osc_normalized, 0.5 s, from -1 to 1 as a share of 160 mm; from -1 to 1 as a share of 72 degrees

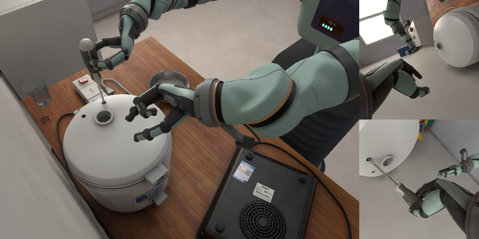R 683 -272 391, 97 -24 -9, 23 97 -5, 23, tips 13 21 104, 19 57 105, 5 56 105. L 723 -46 427, 85 -25 -47, 28 96 0, 15, tips 13 -20 104, 13 -59 105, 5 -37 62. Camera 834 185 778, -39 -45 -80, -76 65 1

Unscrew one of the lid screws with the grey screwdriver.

[0.069, 0.010, 0.021, -0.014, 0.036, -0.370, 0.79, 0.000, 0.000, 0.000, 0.000, 0.000, 0.000, 0.000, 0.000, 0.000, 0.002, 0.000, -0.001, 0.000, 0.000, 0.000, 0.63, 0.000, 0.000, 0.000, 0.000, 0.000, 0.000, 0.000, 0.000, 0.000]
